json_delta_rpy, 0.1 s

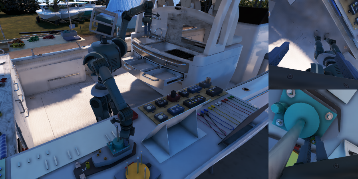R 426 -593 91, 1 0 -100, -8 100 0, 12. L 312 276 536, 0 0 -100, 0 -100 0, 110. Base. Camera 689 -1257 865, -27 82 -51, 95 31 0

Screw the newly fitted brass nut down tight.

{"right": {"position": {"x": -0.1, "y": 0.3, "z": 0.3}, "rotation": {"roll": 0.1, "pitch": 0.1, "yaw": 5.6}, "grip": 0.08}}
